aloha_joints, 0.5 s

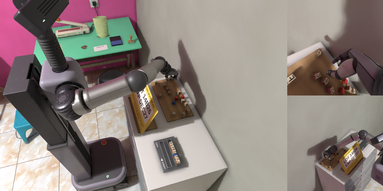R joints 106 3 55 72 81 45 -108, 602 94 73, -3 3 -100, 99 14 -2, 13, tips 12 21 104, 13 58 105, 6 37 62, -8 34 55. Torso joints 813. Base. Camera 264 -672 899, 14 63 -76, 97 -23 -2
[1.844, 0.050, 0.956, 1.250, 1.415, 0.781, -1.882, 0.16, 0.012, 0.021, 0.104, 0.013, 0.058, 0.105, 0.006, 0.037, 0.062, -0.008, 0.034, 0.055, 0.813, 0.000, 0.000, 0.000]

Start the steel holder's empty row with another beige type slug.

[1.696, -0.025, 1.070, 0.995, 1.577, 0.664, -2.499, 0.16, 0.012, 0.021, 0.104, 0.013, 0.058, 0.105, 0.006, 0.037, 0.063, -0.008, 0.034, 0.055, 0.813, 0.000, 0.000, 0.000]
